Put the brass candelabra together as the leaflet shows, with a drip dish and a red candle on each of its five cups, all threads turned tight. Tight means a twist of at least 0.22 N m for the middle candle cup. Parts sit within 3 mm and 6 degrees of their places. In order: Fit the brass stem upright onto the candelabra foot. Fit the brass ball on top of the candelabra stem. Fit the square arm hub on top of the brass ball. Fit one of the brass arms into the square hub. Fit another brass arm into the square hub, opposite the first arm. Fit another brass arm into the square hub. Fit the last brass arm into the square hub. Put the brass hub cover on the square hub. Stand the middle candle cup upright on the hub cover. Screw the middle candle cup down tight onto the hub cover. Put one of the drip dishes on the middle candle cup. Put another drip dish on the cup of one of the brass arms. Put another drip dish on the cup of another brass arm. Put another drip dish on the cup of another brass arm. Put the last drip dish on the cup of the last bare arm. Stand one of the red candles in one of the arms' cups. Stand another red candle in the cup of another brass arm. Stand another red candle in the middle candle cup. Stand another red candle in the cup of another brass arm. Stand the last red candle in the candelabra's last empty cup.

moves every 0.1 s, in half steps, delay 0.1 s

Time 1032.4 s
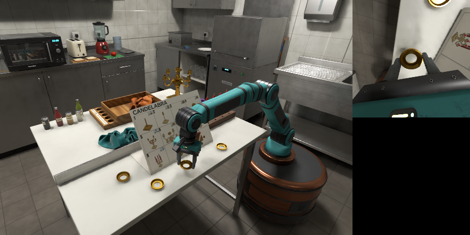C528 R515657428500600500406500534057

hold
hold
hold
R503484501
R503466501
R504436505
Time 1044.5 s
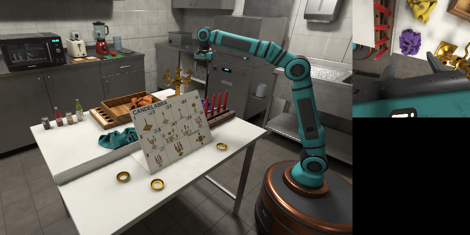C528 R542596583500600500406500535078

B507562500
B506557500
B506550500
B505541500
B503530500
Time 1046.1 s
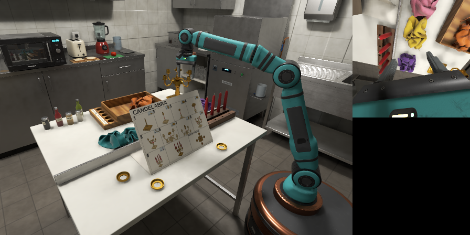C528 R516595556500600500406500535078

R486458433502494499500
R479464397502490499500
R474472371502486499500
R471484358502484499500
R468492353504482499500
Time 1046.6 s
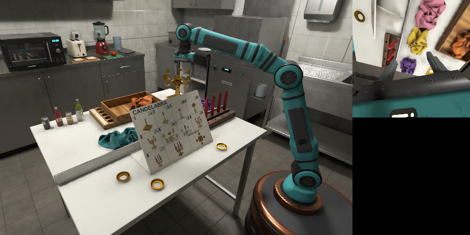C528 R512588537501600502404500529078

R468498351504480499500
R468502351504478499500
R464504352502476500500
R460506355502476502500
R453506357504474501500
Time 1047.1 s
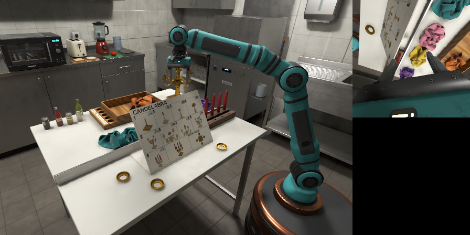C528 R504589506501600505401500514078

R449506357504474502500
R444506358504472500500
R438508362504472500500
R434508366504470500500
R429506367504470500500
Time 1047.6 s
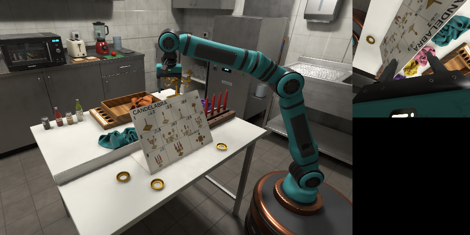C528 R492591476500600509400500494078

R423506369504472502500
R418506372504472503500
R414510375504472503500
R412514379504472501500
R414526387504472501500
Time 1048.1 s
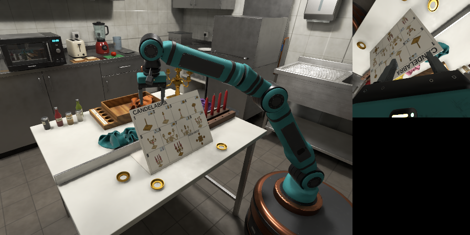C528 R475593449496599512404500473078

R419538396506474502500
R426558404503474503500
R431578413503476503500
R440602423504476502500
R447618434504478502500
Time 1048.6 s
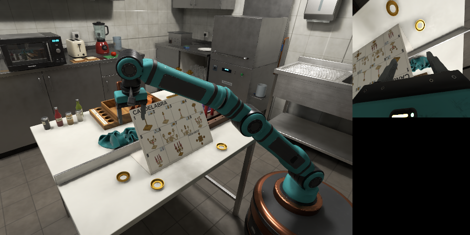C528 R457604427493599515411500455078

R460630447504478502500
R469638462502480504500
R477644472502482504500
R484646480502484504500
R489636488502486504500
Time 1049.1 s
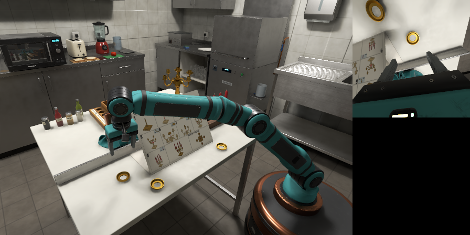C528 R449633417489598516419501442078

R496620495500488503500
R498592499500492503500
R502562501
R502532501
hold
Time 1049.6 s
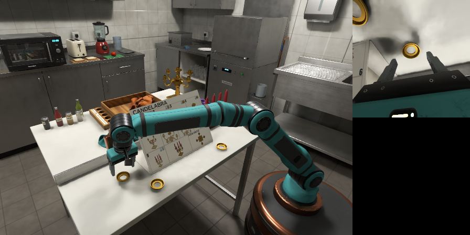C528 R447655416487598516423500436078

hold
hold
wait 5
R502506501
R500518503
R498532506
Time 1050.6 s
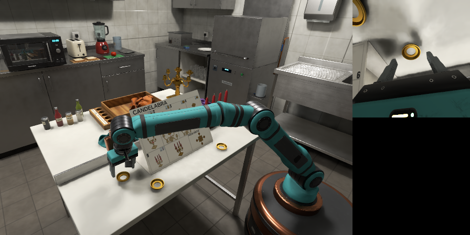C528 R447657416487598516423500436078

R496540507
R496538507
R498532506
R500518503
hold
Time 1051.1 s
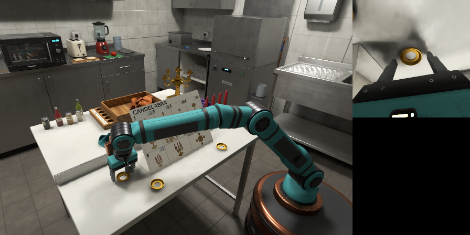C528 R446665417487598516423500436078

hold
hold
R502496501500500500460
R502496501500500500460
R502496501500500500460
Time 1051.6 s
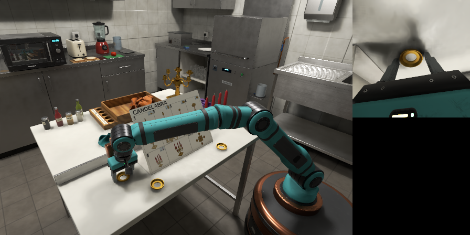C528 R446666417487598516423500436057

R503496500500500500490
R503490500500500500490
R503478500500500500490
R503464500
R504450501
R503444500
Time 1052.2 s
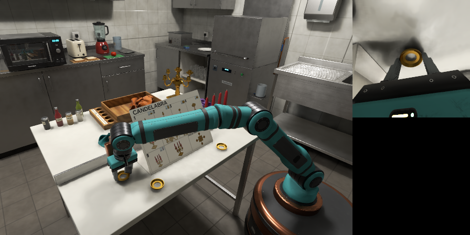C528 R446664417487598516423500436055

R503448500
R503462500
R502478501
hold
R502494501
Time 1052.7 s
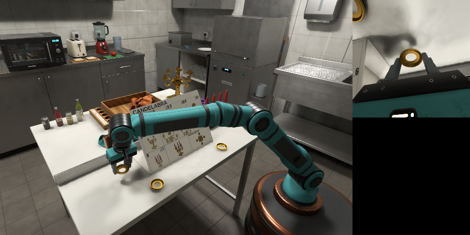C528 R446655417487598516423500436055

hold
hold
R503482500
R504466501
R506436502
R507406504
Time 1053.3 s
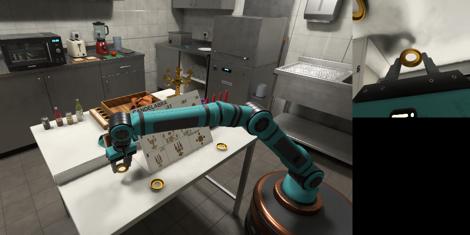C528 R446653417487598516423500436055

R512374507
R518352512
R530342520
R540340527
R553348536
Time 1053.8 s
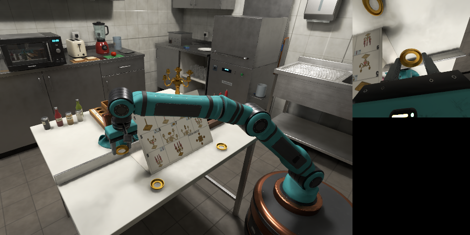C528 R448628419487598516423500436055

R564356545
R579368555
R590382564500500500500
R602400574
R611418579
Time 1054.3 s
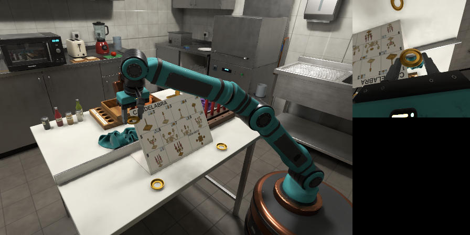C528 R462599429487598516423500436055

R619438585
R625454590
R630470594
R634484595
R636494599
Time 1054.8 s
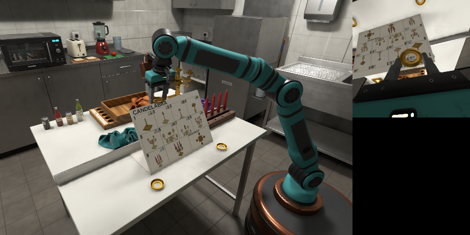C528 R486586447487598516423500436055

R635500603
R629504611
R622506616
R613506624
R605506631
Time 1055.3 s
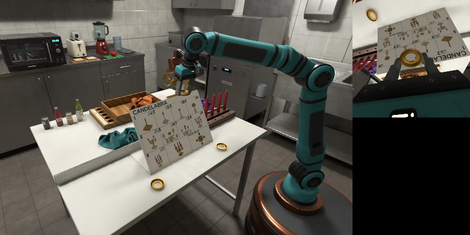C528 R513587469487598516423500436055

R594506637
R583506644
R571506649
R560506656
R545506662
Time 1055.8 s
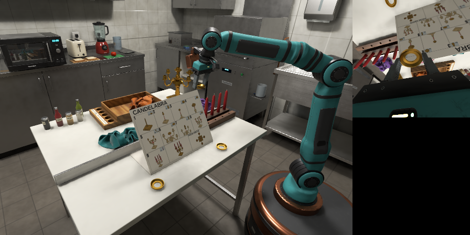C528 R532589499487598515423500436055

R533506664
R519508666
R507508667
R496506668
R488504669
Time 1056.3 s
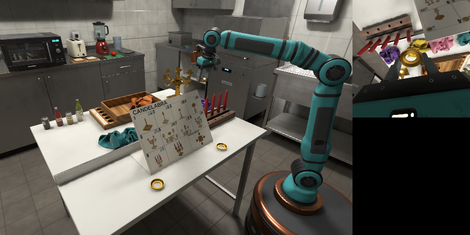C528 R538591533487598515423500436055

R479506667
R475508666
R472510666
R469512666
R469516666
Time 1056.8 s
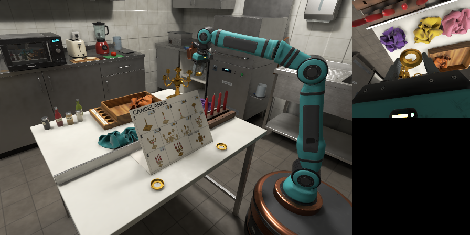C528 R534593568487598515423500436055

R469522664
R471530660
R472538656
R476548636
R481558608
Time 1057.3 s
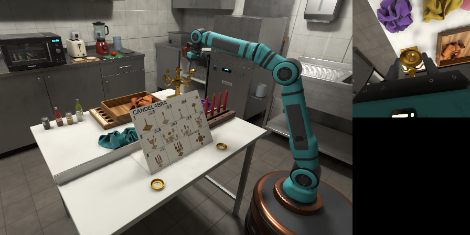C528 R528599602487598515423500436055

R488556568
R495546535
R500526510
R500512500
hold
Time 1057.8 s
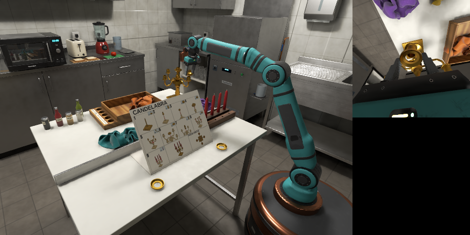C528 R525609617487598516423500436055

hold
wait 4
R500498497
hold
hold
hold
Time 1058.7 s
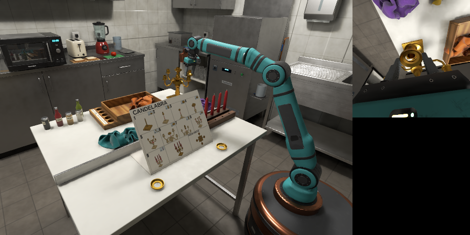C528 R524610617487598516423500436055

hold
R501500496
R501502496
R501506496
R501508498
R501510498
R501510498
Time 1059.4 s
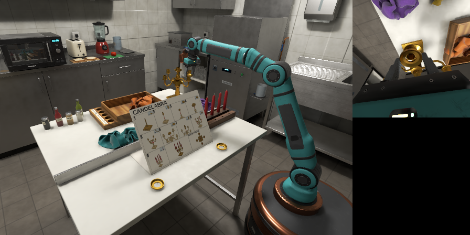C528 R524611617487598516423500436055

R503510497
R503510497
R501510498
R501510498
R501510498
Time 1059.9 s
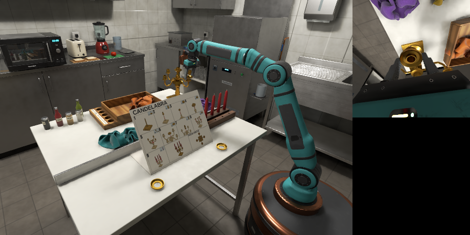C528 R524614617487598516423500436055

R501510498
R501510498
R501510498
R503510497
R503508497
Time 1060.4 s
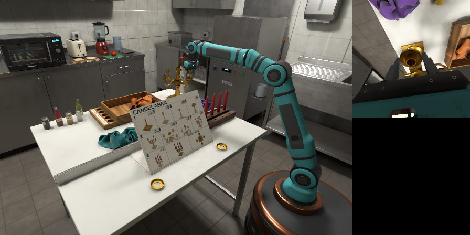C528 R524617617487598516423500436055

R501506498
R501502498
hold
hold
R501500498500500500523
hold
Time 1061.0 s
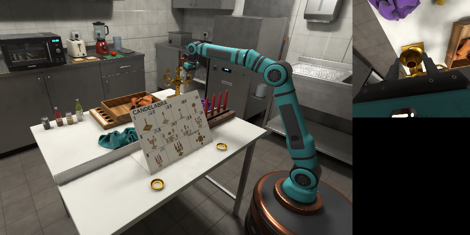C528 R524619617487598516423500436055

hold
hold
R503492497
R504480495
R503466487
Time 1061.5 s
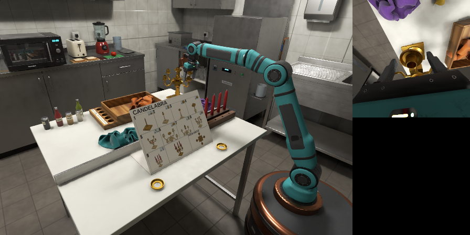C528 R524619617487598516423500436078

R498450467500498500500
R493440440
R485438405500496500500
R479444378498494499500
R475452359498494499500
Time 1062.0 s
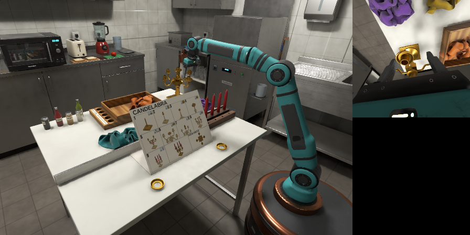C528 R523609606487598516424500435078

R473456353498494499500
R473462352497492497500
R473466350497492497500
R472470350496492499500
R472470348496492499500
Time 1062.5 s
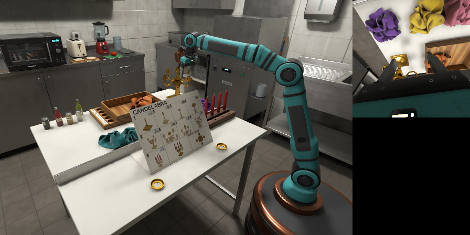C528 R517600575488598514427501431078

R474474348496490499500
R473476348496490499500
R474476349494490497500
R473476348496490496500
R472478348496488496500
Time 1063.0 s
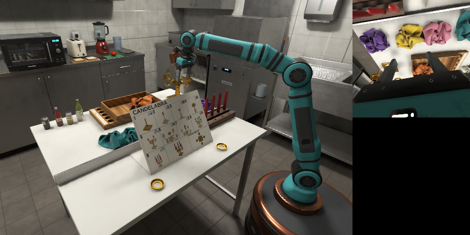C528 R511595543488599511432500427078

R472478347496488496500
R473480348495488497500
R473480350495488497500
R474482348496488498500
R472484349496488498500
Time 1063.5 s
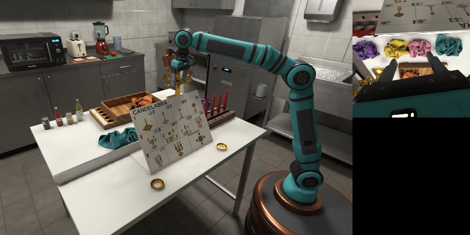C528 R504592511491599508439501421078

R474490347495488496500
R473494349495488496500
R473500348495488496500
R472504349495488496500
R472510348497488495500
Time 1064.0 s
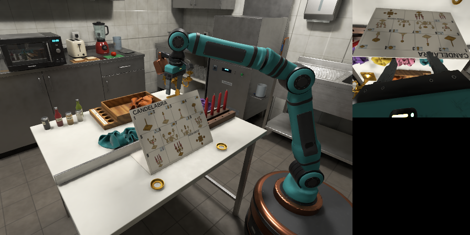C528 R498590478492600505446500416078

R472518350497490495500
R473526351498490497500
R474536353496490498500
R475546358496488498500
R475558363496490497500
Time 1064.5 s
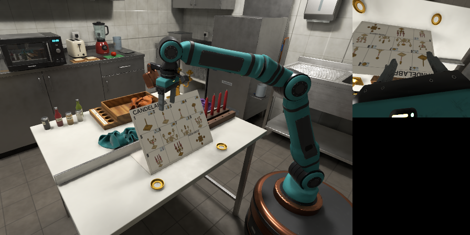C528 R492596446495600503453501412078

R477574370496490497500
R479588378496490497500
R481602389496490497500
R484612404496492497500
R488624420498492496500
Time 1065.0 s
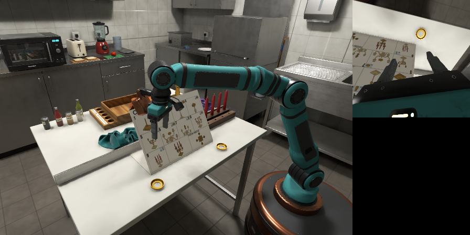C528 R487614420497600501460500408078

R491630434498494496500
R494638450499494498500
R496638465497494499500
R500628478
R500604489
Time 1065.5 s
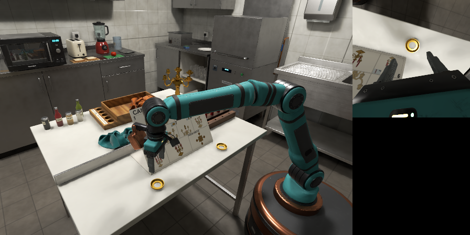C528 R484643408500600501464501407078

R502574495498498501500
R501546497
R502522499
R503508501500500500500
hold
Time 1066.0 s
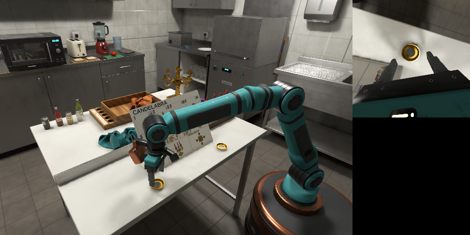C528 R484656407500600500465500406078

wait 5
R504496500
hold
hold
R503496501
hold
hold
R503508501
R503520501
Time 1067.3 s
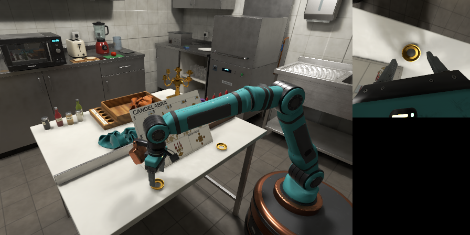C528 R484657407500600500465500406078

R503534501
R502540499
R502538499
R502532499
R503520501
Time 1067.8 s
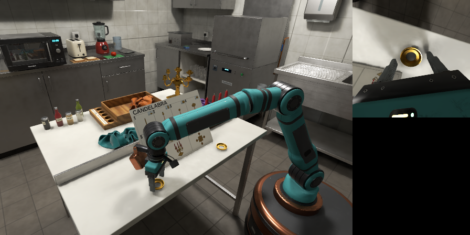C528 R484664407500600500465500406078

hold
R503500501
hold
R503496501500500500460
R502496499500500500460
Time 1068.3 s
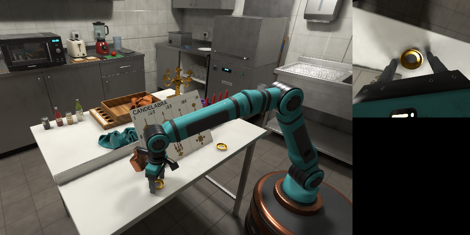C528 R484667407500600500465500406075

R502496499500500500460
R502498499500500500490
R503490501500500500490
R503480501500500500490
R503464501
R503448501
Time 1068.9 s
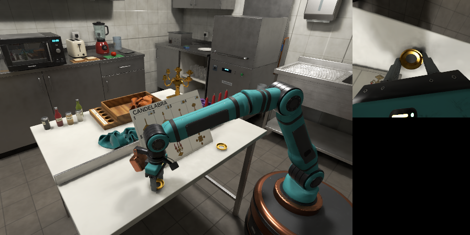C528 R484666407500600500465500406055

R503444501
R502450499
R502462499
hold
hold
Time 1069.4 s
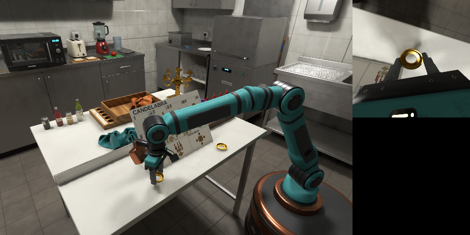C528 R484656407500600500465500406055

hold
hold
R504484500
R506470504
R511442511501502502500
R517418523501504502500
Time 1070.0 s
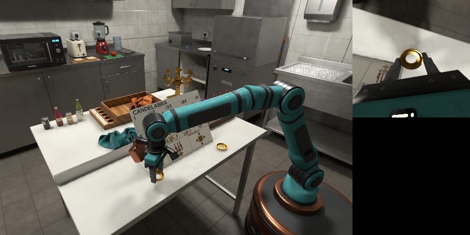C528 R485654407500600500465500406055

R531398542500508500500
R543388563500510500500
R554388577500512500500
R563390589500512500500
R567400597500514500500
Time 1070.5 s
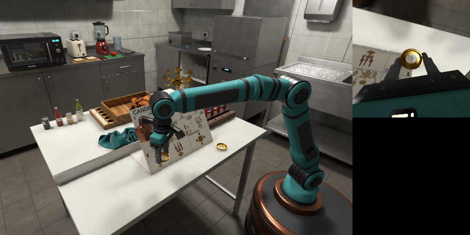C528 R491634417500600500460500408055

R571408602500514500500
R574414606502514499500
R575416607502514499500
R574418608502514499500
R573420606500512500500
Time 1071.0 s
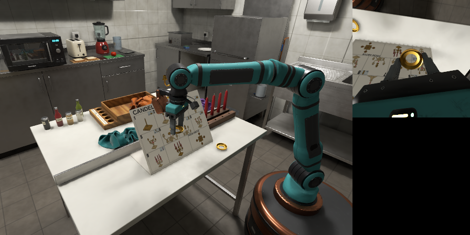C528 R505615438500600500451500413055

R566426596500510500500
R559436584
R544452562502504499500
R530466542
R517480522
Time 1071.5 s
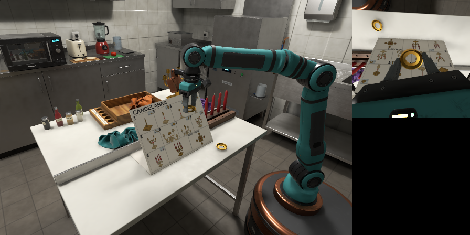C528 R518601457500600499445499416055

hold
hold
hold
hold
B499494500
B498484500
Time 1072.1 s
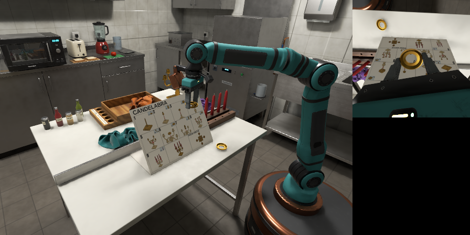C528 R520599460500600500445500417055

B497472500
B496461500
B495452499
B495445499
R503498501 B494439499
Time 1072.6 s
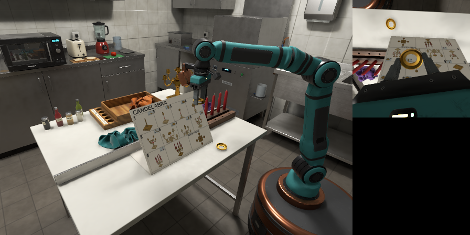C528 R531599472500600500445500417055

B493435499
B493434499
B493435499
B493437499
B494442499
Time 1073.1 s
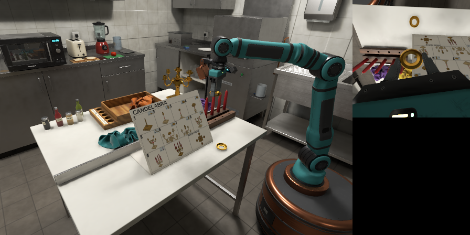C528 R555599499500600500444500417055

B495449500
B496458500
B497469500
B498480499
B499491499
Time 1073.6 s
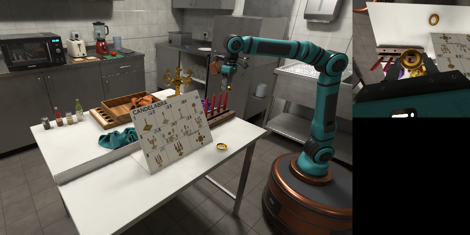C528 R572599518500600500444500417055

B503497500
B511498500
B520496500
B528495500
B536493500
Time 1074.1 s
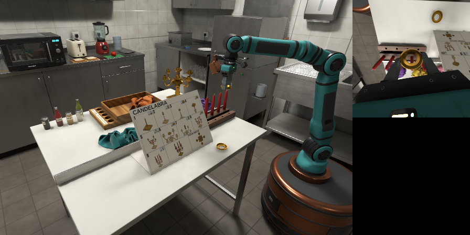C528 R570599523500600500444500417055

B543491500
B549489500
B555488500
B560488500
B564487500
